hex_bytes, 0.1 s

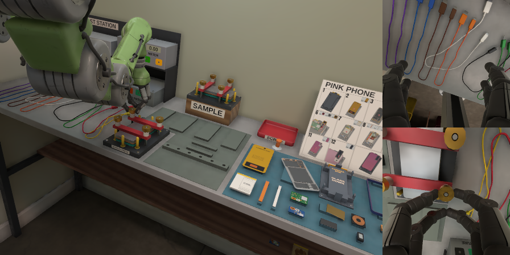R -151 418 904, 0 100 0, -96 0 28, 20, tips 18 -18 146, 18 18 146, -18 6 142, -18 -5 142. L -528 352 1074, 0 100 0, 100 0 -5, 126, tips 18 74 147, 18 -74 147, -18 -74 147, -18 74 147. Base. Camera 498, 5 46 88, 99 -11 0

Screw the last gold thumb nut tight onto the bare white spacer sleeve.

8047CF80A8027F9ACFF618027F080280080080080080D8018007F3800800800800800800800000800800800800800800800800800800800800800800800
